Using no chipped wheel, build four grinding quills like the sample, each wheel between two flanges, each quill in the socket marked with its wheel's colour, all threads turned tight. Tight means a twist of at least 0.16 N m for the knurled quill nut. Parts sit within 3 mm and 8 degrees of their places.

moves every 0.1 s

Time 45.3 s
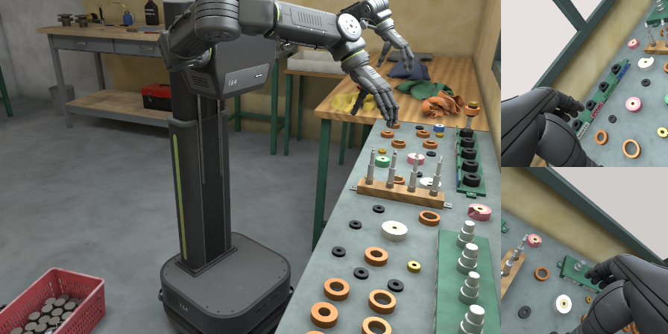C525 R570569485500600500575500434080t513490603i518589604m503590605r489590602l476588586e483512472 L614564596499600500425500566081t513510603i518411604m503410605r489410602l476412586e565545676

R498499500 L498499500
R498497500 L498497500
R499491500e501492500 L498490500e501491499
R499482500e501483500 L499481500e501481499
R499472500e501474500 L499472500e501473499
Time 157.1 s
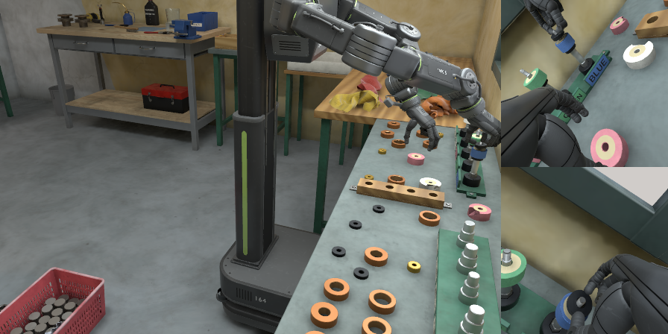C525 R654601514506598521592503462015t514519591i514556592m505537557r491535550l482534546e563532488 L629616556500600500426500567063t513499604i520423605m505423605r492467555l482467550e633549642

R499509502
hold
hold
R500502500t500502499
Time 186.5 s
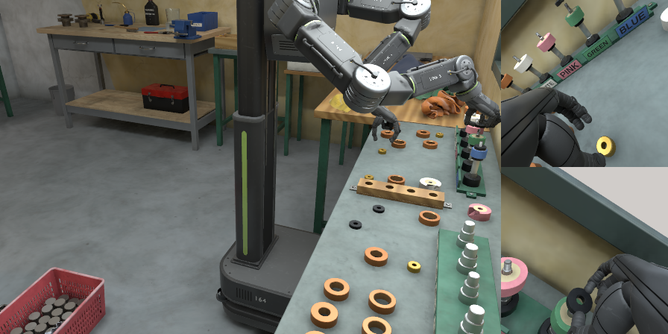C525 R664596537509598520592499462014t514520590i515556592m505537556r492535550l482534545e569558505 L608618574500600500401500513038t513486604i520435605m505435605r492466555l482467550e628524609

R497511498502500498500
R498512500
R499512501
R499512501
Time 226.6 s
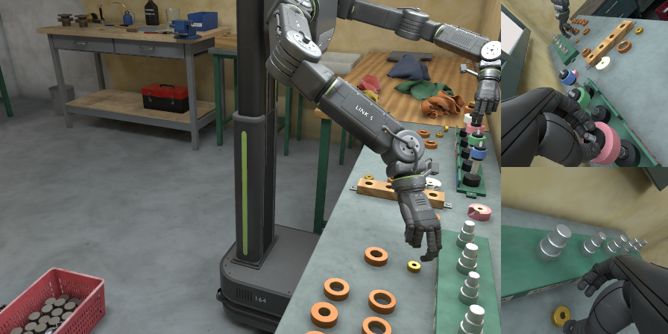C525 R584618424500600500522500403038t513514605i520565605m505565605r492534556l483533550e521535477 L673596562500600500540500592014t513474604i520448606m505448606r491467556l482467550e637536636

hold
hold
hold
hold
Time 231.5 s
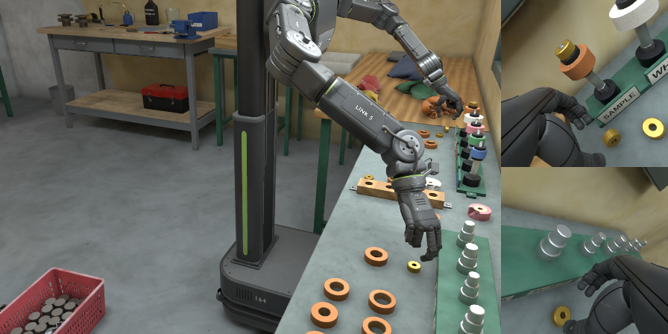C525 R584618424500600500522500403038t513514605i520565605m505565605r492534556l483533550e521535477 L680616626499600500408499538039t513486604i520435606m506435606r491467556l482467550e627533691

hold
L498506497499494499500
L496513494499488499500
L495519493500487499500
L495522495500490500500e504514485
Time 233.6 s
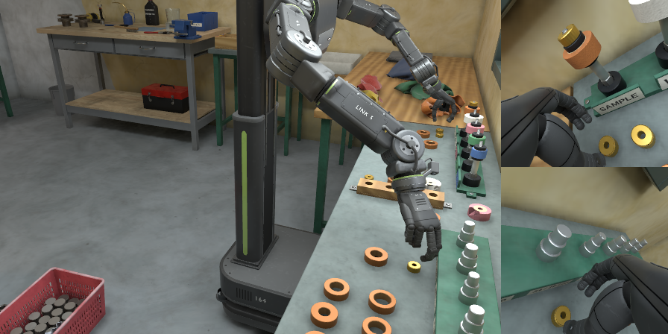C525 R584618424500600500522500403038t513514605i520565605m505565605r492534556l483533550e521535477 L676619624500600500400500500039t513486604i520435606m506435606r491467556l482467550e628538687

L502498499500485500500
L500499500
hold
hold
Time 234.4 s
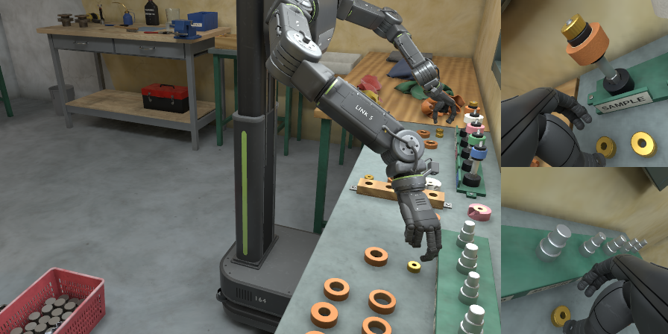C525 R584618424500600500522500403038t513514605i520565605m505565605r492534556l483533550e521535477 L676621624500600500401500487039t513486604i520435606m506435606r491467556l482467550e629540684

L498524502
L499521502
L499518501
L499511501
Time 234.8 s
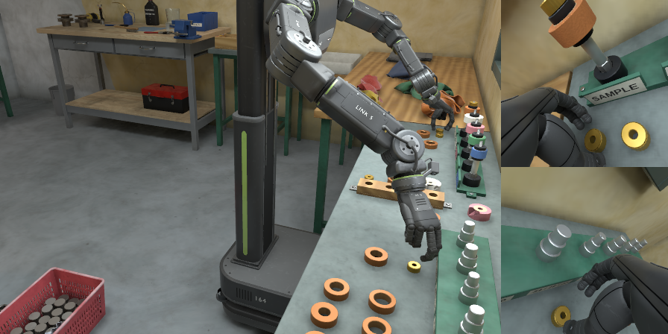C525 R584618424500600500522500403038t513514605i520565605m505565605r492534556l483533550e521535477 L676628624500600500401500487039t513486604i520435606m506435606r491467556l482467550e628544682

L499506501
hold
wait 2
Lt500494500i500506500m500506500
Lt500488500i500512500m500512500
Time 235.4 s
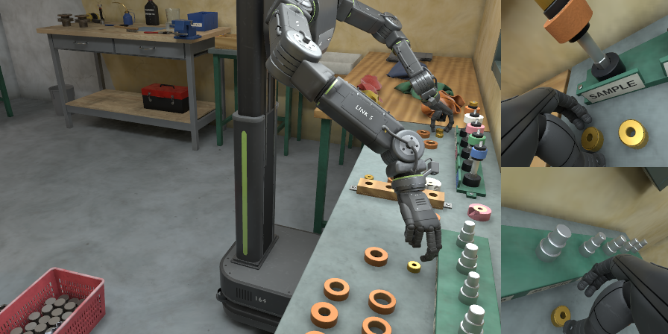C525 R584618424500600500522500403038t513514605i520565605m505565605r492534556l483533550e521535477 L675629624500600500401500487037t513485604i520436606m505436606r491467556l482467550e628545682

Lt500496500i500502500m500502500
Lt501490498i499505499m500505498r500499498l500500499
Lt501484496i499507498m499507497r500500497l501500498
Lt501482495i499510498m499510497
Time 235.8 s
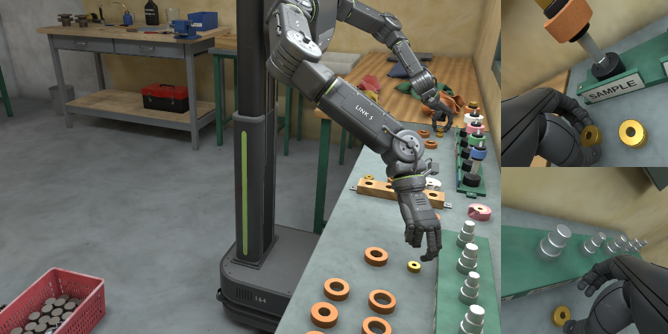C525 R584618424500600500522500403038t513514605i520565605m505565605r492534556l483533550e521535477 L675629624500600500401500487020t513476604i520443605m505443604r491466554l482467549e628545682

Li499510498r500500498l501500498
Lt501485495r500500498l500500498
L499496501t502484495i499509497r500500498
L500489501r500500498l500500498e502492502
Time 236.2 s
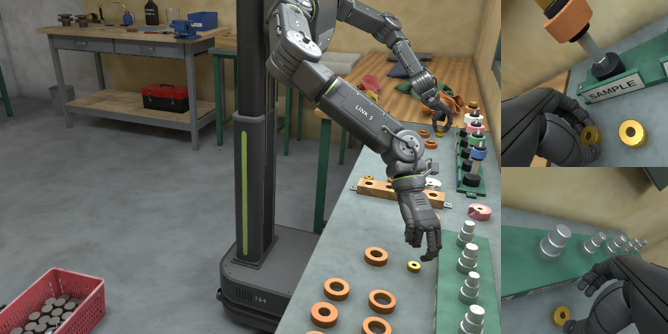C525 R584618424500600500522500403038t513514605i520565605m505565605r492534556l483533550e521535477 L675629624500600500401500487019t512475604i520444605m505445605r492466552l482467546e628544682

L499477497r500500498e504488502
L499464489e506483501
L498452481r500499498l500499498e508481497
L498442472e510479492
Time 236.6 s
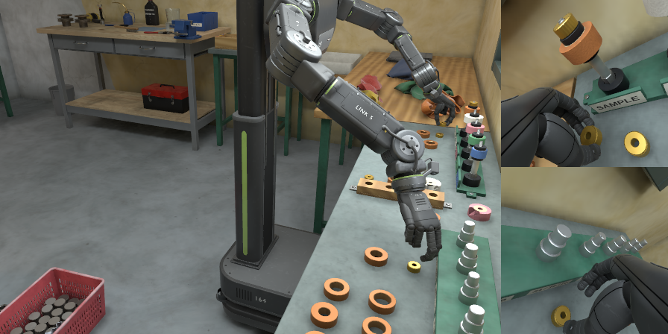C525 R584618424500600500522500403038t513514605i520565605m505565605r492534556l483533550e521535477 L675620621500600500401500487019t512475604i520444605m505445605r492466550l482467545e630540682

L497439465e512480485
L496441456r500499498l500499499e516477474
L496447449500496500500e521471457
L496454443500491500500e523465441
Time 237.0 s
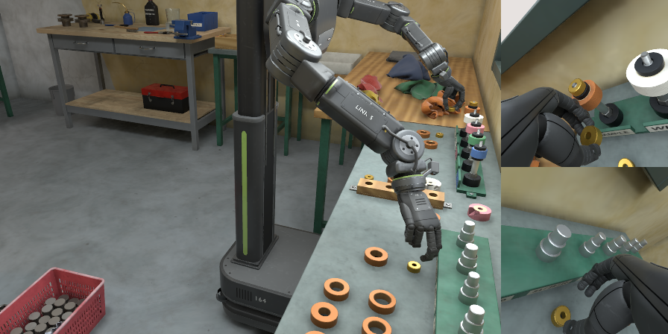C525 R584618424500600500522500403038t513514605i520565605m505565605r492534556l483533550e521535477 L675601609500600500401500486019t512475604i520444605m505445605r492465548l482465543e634533676

L495463439500484500500e522453423
Re502499500 L495470438500479500500e515448412
L495476439501476500500e505451404
Re503498500 L496483440501474500500e494461403
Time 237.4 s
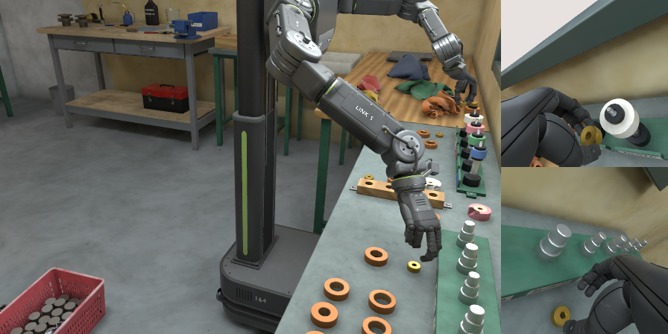C525 R584618424500600500522500403038t513514605i520565605m505565605r492534556l483533550e521534477 L674591589500600500406500467019t513475604i520444605m505445605r492465547l482465543e640518651

L496492440501474500500e483475404
L496500440500474500500e474492404
L496502444500476499500e468503413
L496503453499480499500e467508427
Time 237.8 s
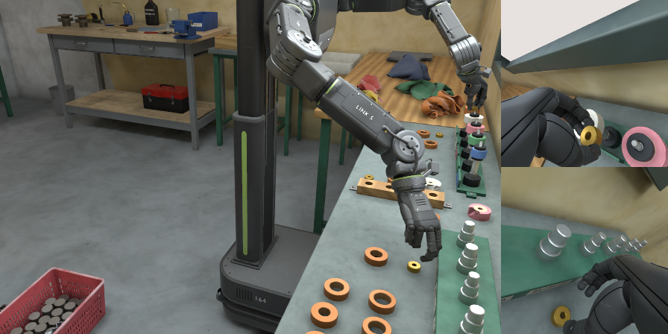C525 R584618424500600500522500403038t513514605i520565605m505565605r492534556l483533550e521534477 L674590570499600501419500442019t513475604i520444605m505445605r492465547l482465543e635512622

L496502466499486499500e472510447
hold
hold
L499499499
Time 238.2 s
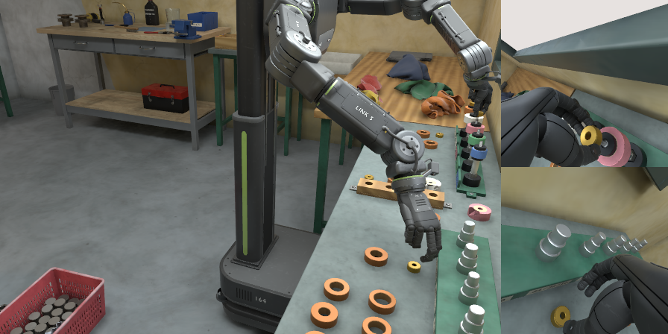C525 R584618424500600500522500403038t513514605i520565605m505565605r492534556l483533550e521534477 L673591561500600500427500432019t513475604i520444605m505445605r492465547l482465543e628514609

hold
hold
hold
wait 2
L499499503
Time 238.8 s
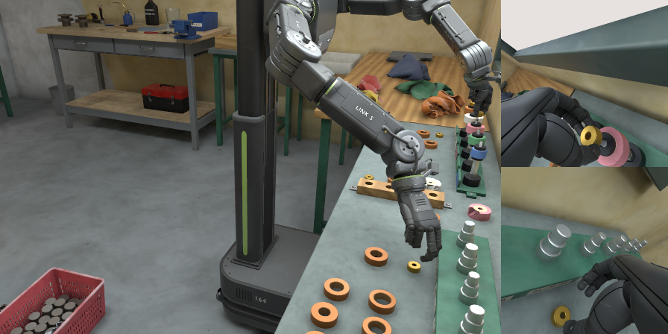C525 R584618424500600500522500403038t513514605i520565605m505565605r492534556l483533550e521534477 L673591561500600500427500432019t513475604i520444605m505445605r492465547l482465543e628514609

hold
hold
hold
L499504502
L499509503
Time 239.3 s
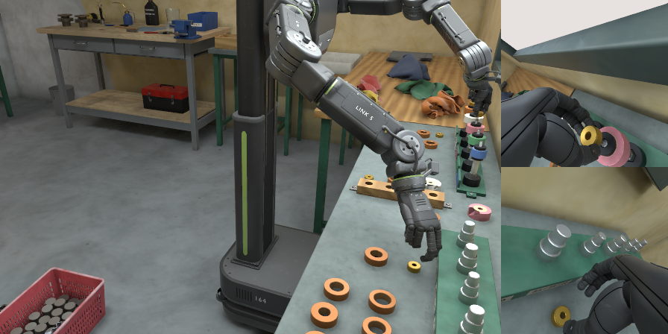C525 R584618424500600500522500403038t513514605i520565605m505565605r492534556l483533550e521534477 L673591561500600500427500432019t513475604i520444605m505445605r492465547l482465543e628514609

L500512503
L500511502
Re502501501 L500507502e499512499
hold
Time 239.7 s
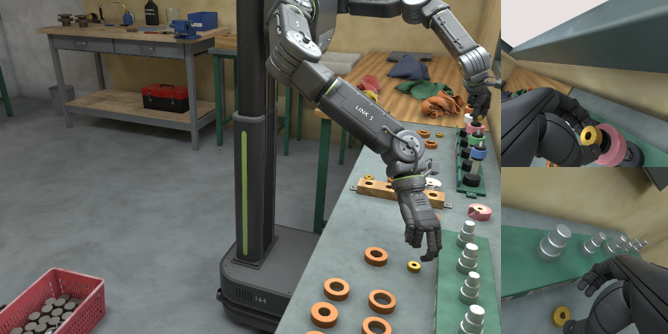C525 R584618424500600500522500403038t513514605i520565605m505565605r492534556l483533550e521534477 L674595561500600500426500432019t513475604i520444605m505445605r492465547l482465543e628517608

L499501502
hold
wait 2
L499502501t503484495i498509498m501507498r500499500
L499504502
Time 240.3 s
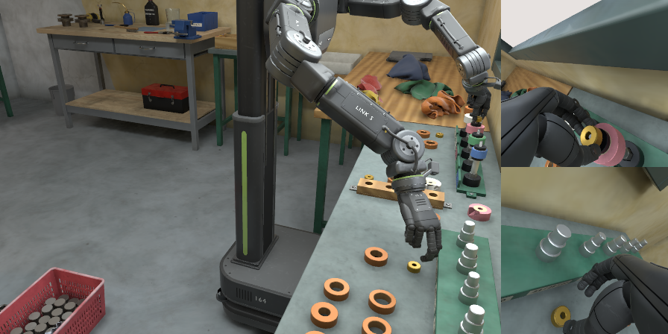C525 R584618424500600500522500403038t513514605i520565605m505565605r492534556l483533550e521534477 L673595562500600500427500432019t513475604i520444605m505445605r492465547l482465543e628518609

L499504502500503500500
L499503502500507500500e503504505
L499502502500515500500e509504513
L499502501500524500500
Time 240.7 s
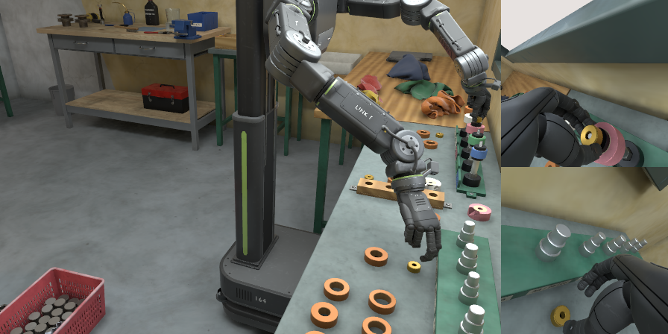C525 R584618424500600500522500403038t513514605i520565605m505565605r492534556l483533550e521534477 L673596562501600500422501437019t514476604i520444605m506445605r492464547l482465543e629519610

L499502501500540500500
L499502501499554501500e522492545
Re501501500 L498502502499564501500e525503560
L498501502499569500500t500483494m500506498e522508565
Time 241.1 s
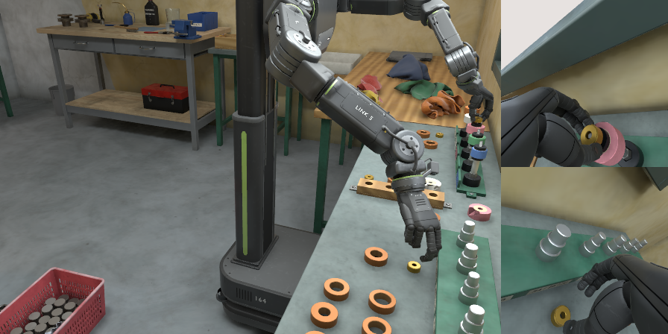C525 R584618424500600500522500403038t513514605i520565605m505565605r492534556l483533550e522534477 L673596562500600501402500481019t515476604i520444605m506445605r492464547l482465543e635516623

L499501502499571500500
L499501502499571499500
L498501502499569500500
L497501502499566500500
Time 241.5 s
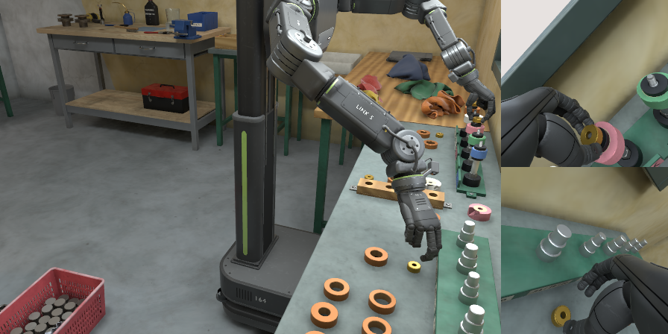C525 R584618424500600500522500403038t513514605i520565605m505565605r492534556l483533550e522534478 L673596562500600501416499554019t514475604i520444605m506445605r492464547l482465543e640517640

L498501502499559500500e503501517
L501500502498552499500t499484495i498510497
L502501501498549499500e499536516
L502501502498549499500
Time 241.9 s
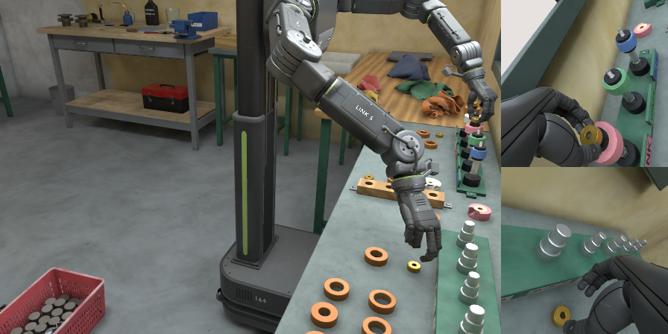C525 R584618424500600500522500403038t513514605i520565605m505565605r492534556l483533550e522534477 L673596562500600502461498592019t513475604i519444605m506445605r492464547l482465543e640519645

L501501503499552500500
L501501503499559500500
L499501502498559501500
L497501502497544502500
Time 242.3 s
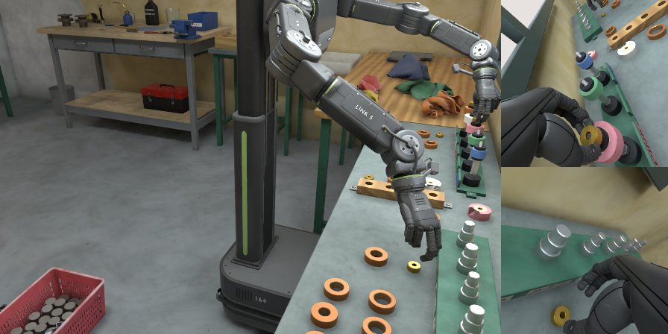C525 R584618424500600500522500403038t513514605i520565605m505565605r492534556l483533550e521534477 L674596562502600502519497598019t513476604i519444605m506445605r492464547l482465543e638533642

hold
hold
L498501502500504500500
hold
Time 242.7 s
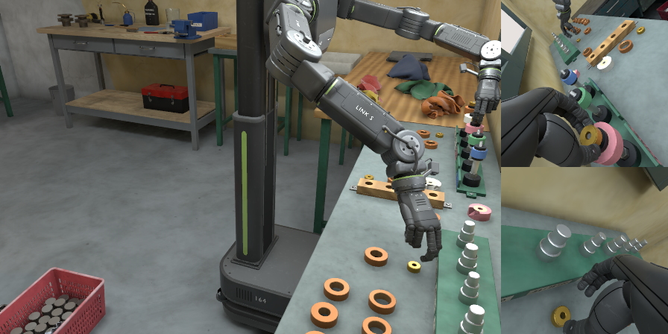C525 R584618424500600500522500403038t513514605i520565605m505565605r492534556l483533550e521534477 L673596562500600500539500592019t512475604i519444605m506445605r492464547l482465543e637535636

hold
hold
R499507502 L499501501500499500500t501489497i499506499m500504499
R498515503 L498501501500498500500t500497500i500501500m500501500
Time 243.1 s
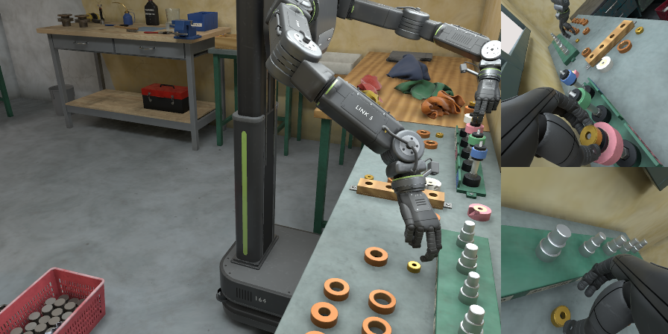C525 R584619424500600500522500403038t513514605i520565605m505565605r492534556l483533550e522535477 L673596562501600500540500592019t512476604i519444605m506445605r492464547l482465543e637535636

R497521503 L498501501500496500500t500501500i500499500m500499500
R498523502500501499500 L498501501500493500500t500501500i500499500m500498500
R499520502 L499500501500482500500t500502500i500498500m500498500
R499517502 L499499501500469500500t500502500i500497500m500497500
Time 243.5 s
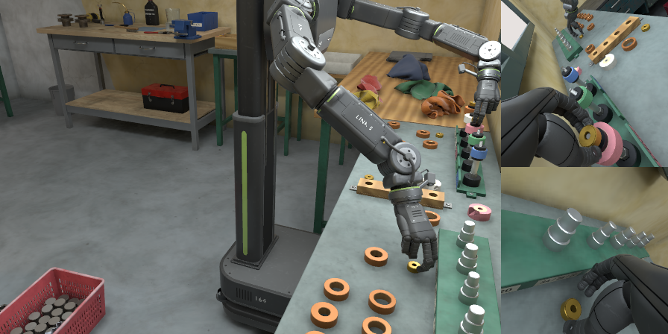C525 R584626424500600500522500402038t513514605i520565605m505565605r492534556l483533550e524538478 L673597562500600500532499595023t512478604i520442605m506443605r492464547l482465543e637535639

R499510502500500500500 L499498501500457500500t500503500i500496500m500496500e508479529
L498498501499449500500i500498500m500497500
L497499501499447500500t500502500r500501501l500500501
L496499501498448501500t500502500r500501504l500500502e504461501
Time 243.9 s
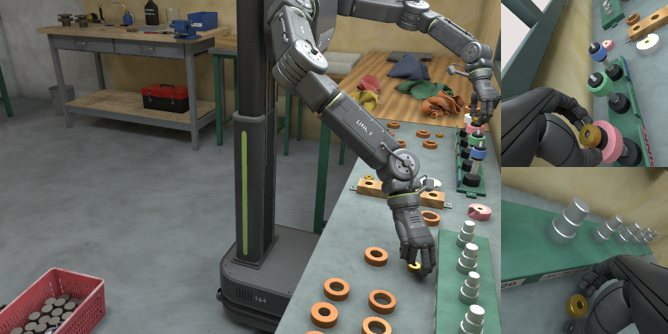C525 R584628425500600500522500402038t513514605i520565605m505565605r492534556l483533550e525540479 L674597562501600502483498598029t512480604i520439605m506439605r492464547l482465543e640527647

Re503501500 L496499501498448501500r500501503l500501503e502474495
L497499500498443501500t501502500r500501506l501502505e500491490
Re503499500 L499498500498442499500
L501497500497455498500
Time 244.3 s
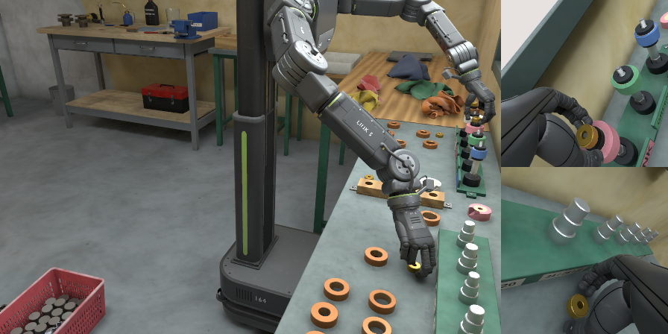C525 R584629425500600500522500402038t513514605i520565605m505565605r492534556l483533550e525540479 L672597562498600502431497573031t513482604i520439605m506439605r492466553l482467548e640521645

hold
Lr500500501l500500501
hold
L500499501l500500501
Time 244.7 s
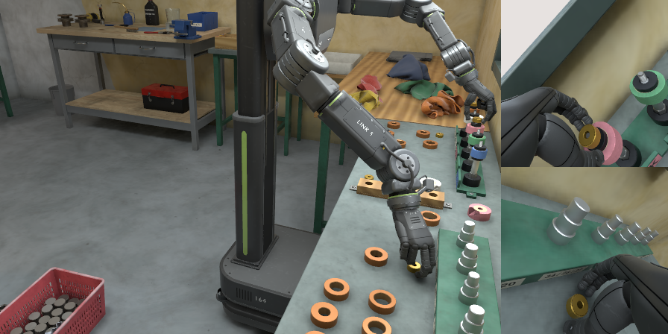C525 R584629425500600500522500402038t513514605i520565605m505565605r492534556l483533550e526539479 L673596562500600500417500555031t513483604i520439605m506439605r492466555l482467549e640521643

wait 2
Rt500501500
Rt500507500i500494500m500494500
Rt500512500i500489500m500488500
Ri500488500
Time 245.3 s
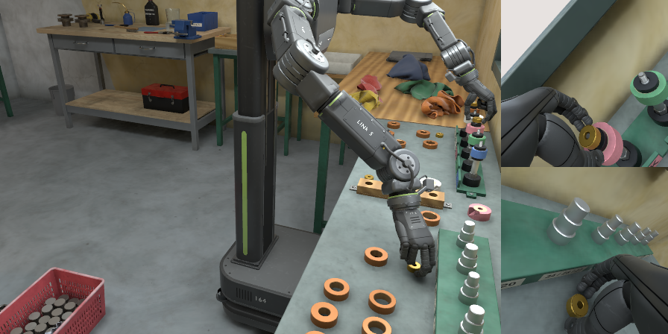C525 R584629425500600500522500402028t513519605i520560605m505560605r492534556l483533550e526539479 L673596562500600500416500555031t513483604i520439605m506439605r492466555l482467550e640521643

Rt500505499i500498500m500498500r500500499
Rt501510497i499497499m500497498r500500498l500500498
Rt501516495i499496498m499495497
R499494501t501514496i499493498m499493497r500500497
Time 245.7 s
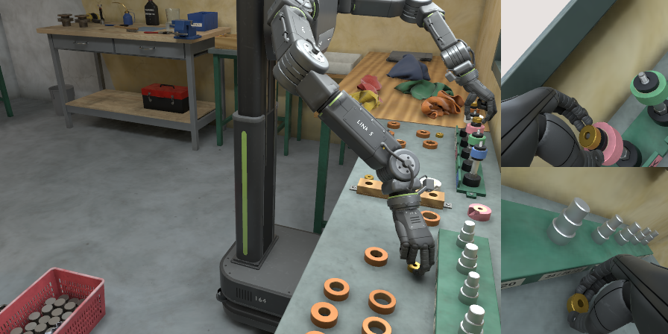C525 R584629425500600500522500402019t513524604i520557605m505556605r492534554l482533549e526539479 L673596562500600500416500555031t513483604i520439605m506439605r492466555l482467550e640521643

R500487501t501514496i499492498m500492497l501500498
R503481505500497500500r500500498
R508477512500492500500t501514496i499492498r500500498l501500498
R515475521500485500500t501515496r500500498l500500498
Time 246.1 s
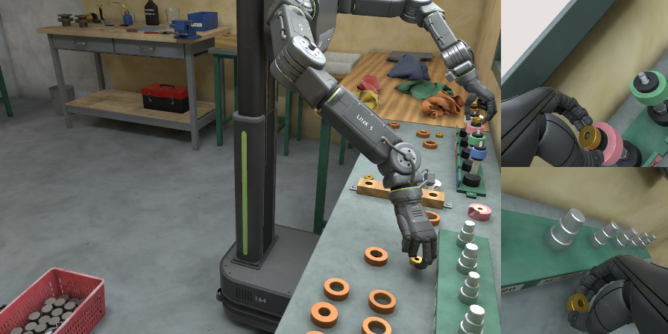C525 R585624426500600500525500403019t513524604i520556605m505556605r492534552l483533547e523537478 L673596562500600500416500555031t513483604i520439605m506439605r492466555l482467550e640521643

R520473528500480500500t501516495i499492498m499492497r500500498
R524472533500476500500r500500498l500500498
R526472535500474500500r500500498
R527473536500474500500
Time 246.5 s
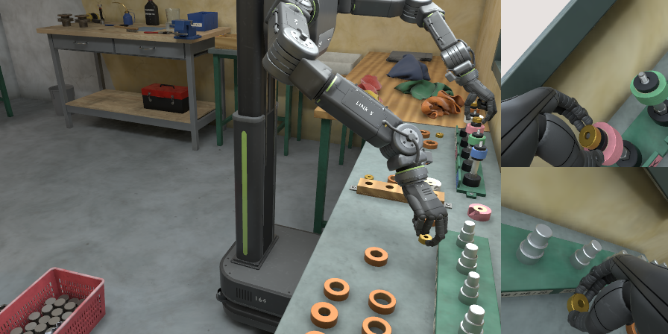C525 R591616435500600500546500411018t513525604i520556605m505556605r492533549l482533544e519533477 L673596562500600500416500555031t513483604i520439605m506439605r492466555l482467550e640521643

R528473536500474500500
R527475536500474500500
R528475536500473499500
R527477536500473499500
